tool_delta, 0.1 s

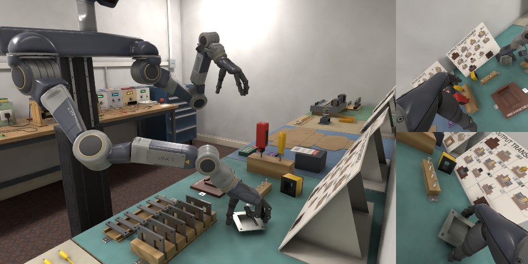R 140 457 694, 3 100 0, 99 -3 11, 95, tips 15 -8 124, 24 101 125, 6 102 125, -10 40 66, -21 39 60. L 128 113 1064, 0 100 0, -79 0 61, 96, tips 15 12 123, 21 -106 124, 4 -106 125, -13 -107 122, -28 -104 102. Base. Camera 479, 0 25 97, 100 2 0

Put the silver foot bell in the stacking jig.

R500504499500500500499t500500500i500500500m500500500r500500500l500500500 L500500500500500500500 B500500500
